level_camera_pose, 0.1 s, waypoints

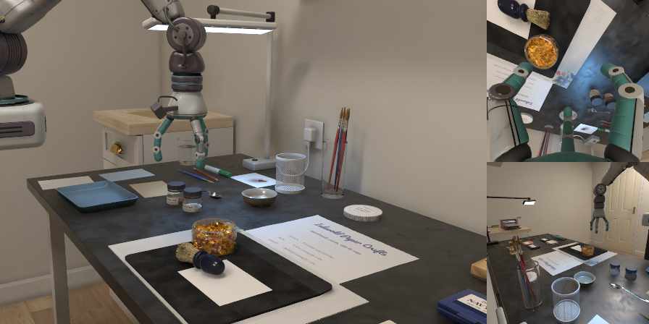R -106 214 984, -1 100 0, -50 0 87, 99, tips 0 -58 124, 48 28 124, -48 28 124. Camera 397, 0 22 97, 100 -1 0
R474554496499600500450500587099t500500500i500500500m500500500

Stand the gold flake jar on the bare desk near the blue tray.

R478560494500600500446500584107t500498499i504502499m496502499
